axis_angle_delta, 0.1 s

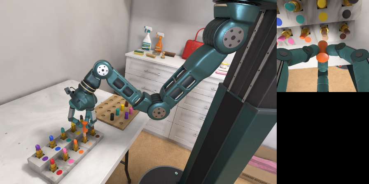R 535 -5 132, 0 0 -100, -92 -39 1, 14, tips 0 -16 151, 13 7 151, -13 7 151. Base. Camera 422 490 551, -15 -88 -46, -99 11 12

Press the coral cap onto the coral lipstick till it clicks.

position: 2.8 2.8 0.0; rotation: 0.30 -0.95 0.09 0.4; gripper: 1.3; thumb: 0.0 2.3 -1.4; index: -2.9 -1.7 -2.3; middle: 2.9 -1.7 -2.3
base: 0.0 0.0 0.0
